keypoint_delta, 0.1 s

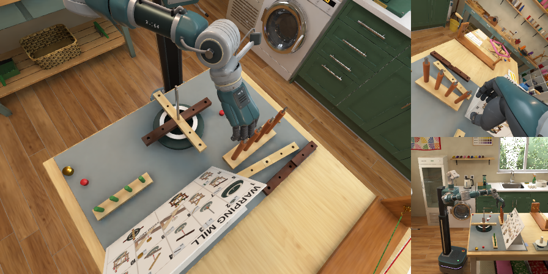R 124 467 260, -2 100 6, 67 6 -74, 35, tips 15 22 124, 21 72 125, 4 72 125, -12 73 122, -28 75 110. Base. Camera 726, 8 91 41, 100 -9 0

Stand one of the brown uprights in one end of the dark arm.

R523500487513499509484501500t500500500i500500500m500501500r500500500l500500500 B500500500
